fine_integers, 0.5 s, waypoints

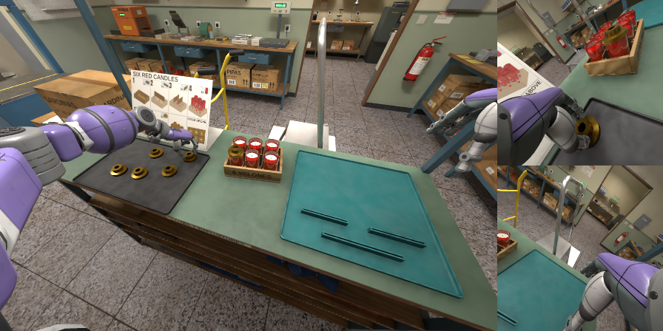R 497 -253 307, 0 0 -100, 100 0 0, 96, tips 15 -12 123, 21 106 124, 4 106 125, -13 107 122. L 558 439 36, 0 0 -100, -87 50 0, 28, tips 15 -25 124, 24 -69 125, 7 -68 125, -10 -40 61. Base. Camera 139 26 509, 66 23 -72, 32 -95 0
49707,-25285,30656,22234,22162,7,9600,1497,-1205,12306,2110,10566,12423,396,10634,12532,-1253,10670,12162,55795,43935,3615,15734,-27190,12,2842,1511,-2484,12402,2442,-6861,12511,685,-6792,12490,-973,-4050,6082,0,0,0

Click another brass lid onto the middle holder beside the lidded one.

49688,-25320,30674,22308,22173,-25,9600,1493,-1201,12307,2112,10562,12425,394,10631,12533,-1255,10666,12164,56152,37853,10560,15538,-27247,110,1371,1822,-5734,11162,2183,-5204,12028,596,-5250,11820,-971,-4152,5685,18,-30,3
